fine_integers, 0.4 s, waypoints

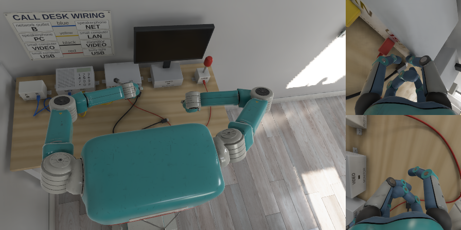R 371 -287 95, 31 -22 -92, -75 54 -38, 0, tips 0 13 106, 22 0 123, 0 -16 78, -22 0 123. L 539 -13 44, 52 -22 -83, 85 8 51, 0, tips 0 16 123, 14 0 122, 0 17 79, -28 0 127. Base. Camera -165 91 1196, 40 -22 -89, -21 -97 15
37090,-28707,9450,-13353,25921,-5153,0,0,1264,10576,2208,0,12300,0,-1573,7755,-2179,0,12302,53908,-1339,4449,17994,18378,2939,0,0,1605,12332,1441,0,12185,0,1709,7900,-2771,0,12666,0,0,0

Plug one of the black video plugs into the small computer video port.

37092,-28709,9448,-13353,25921,-5153,0,0,1601,10224,2197,0,12304,0,-1732,7916,-2213,0,12324,53029,-1633,5145,18181,18465,3698,0,0,1739,12232,1497,0,12192,0,1684,7872,-2749,0,12633,18,0,0
